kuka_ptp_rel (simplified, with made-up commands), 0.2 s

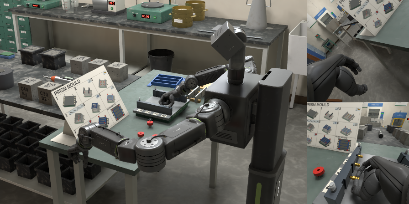R joints 68 78 -88 106 90 -22 39, 518 -286 853, 4 60 -80, 100 -7 0, 0, tips 15 29 90, 17 46 92, 6 38 53, -9 36 47, -18 35 42. L joints 76 79 -81 97 84 -48 4, 532 406 898, 0 0 -100, -97 26 0, 34, tips 13 -16 104, 20 -62 105, 6 -63 106, -9 -34 55, -18 -33 50. Torso joints 655. Base. Camera -427 1540 1815, 44 -80 -41, -88 -48 -1

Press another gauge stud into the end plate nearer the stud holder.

R: PTP_REL {A1 0.09, A2 -0.19, A3 -0.03, A4 0.32, A5 -1.18, A6 -0.10, A7 1.31}
R: GRIP(0.0)
R: SET_thumb({thumb_x 1.1, thumb_y -0.2, thumb_z 1.1})
R: SET_index({index_x 1.1, index_y -1.0, index_z -1.0})
L: PTP_REL {A1 -0.01, A2 -0.02, A3 0.00, A4 -0.06, A5 0.04, A6 0.02, A7 -0.06}
L: GRIP(34.0)
